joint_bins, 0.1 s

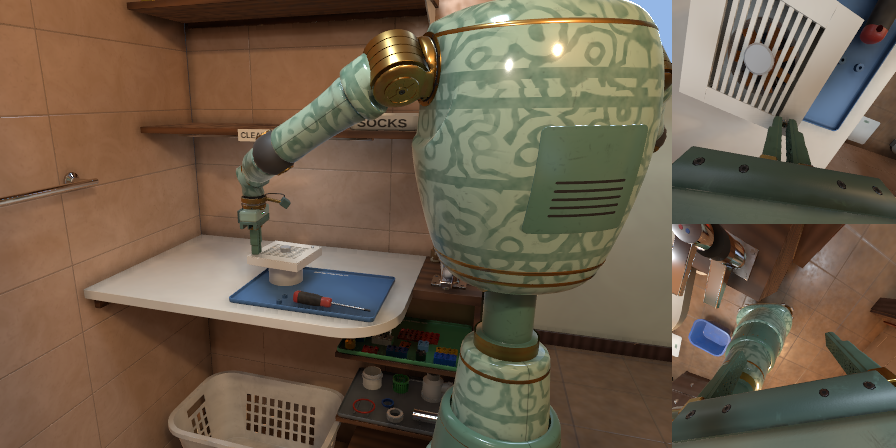R joints 54 49 -89 139 89 -110 113, 239 -169 201, 0 0 -100, 21 -98 0, 110. L joints 47 43 -48 48 88 -88 91, 490 482 107, 1 0 -100, -93 37 -1, 8. Torso joints 501. Base. Camera -780 511 514, 95 -19 -26, -20 -98 0

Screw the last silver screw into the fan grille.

128 128 128 128 128 128 128 255 128 127 128 126 128 127 83 13 128 128 128 128
